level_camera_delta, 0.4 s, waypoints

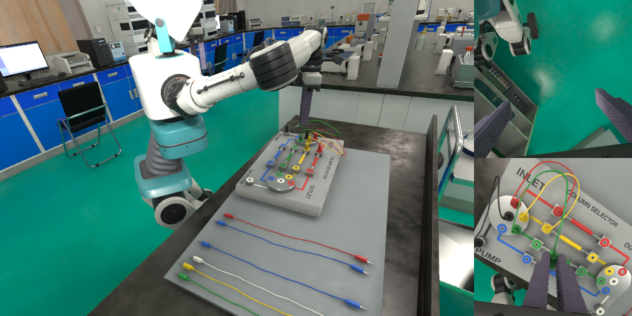R 198 366 808, -7 100 0, -6 -1 -100, 11. L -208 252 1318, 0 100 0, -41 0 91, 128. Base. Camera 558, -4 52 85, 100 8 0

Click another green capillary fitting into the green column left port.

R476510532488529438489 L500500500
